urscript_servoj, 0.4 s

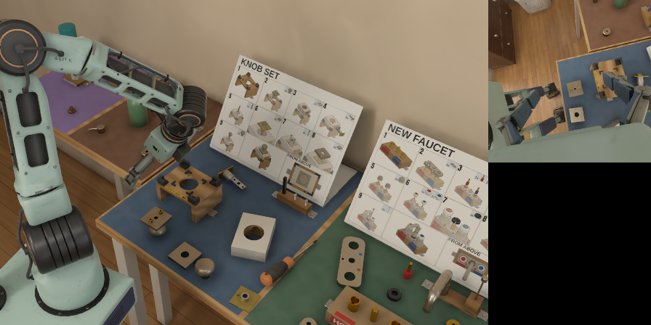R joints 125 -23 93 130 53 74 40, 365 18 1030, 9 50 -86, 98 -18 0, 138. Torso joints 356. Base. Camera -475 -615 1963, 68 31 -66, 42 -91 1
servoj([2.1817, -0.3928, 1.6299, 2.2694, 0.9164, 1.2942, 0.6931])
rq_move(0)
set_torso([0.356])
set_base([0.000, 0.000, 0.0000])

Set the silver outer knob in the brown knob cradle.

servoj([2.5207, -0.6117, 1.9927, 2.3636, 1.1885, 1.1980, 0.3923])
rq_move(89)
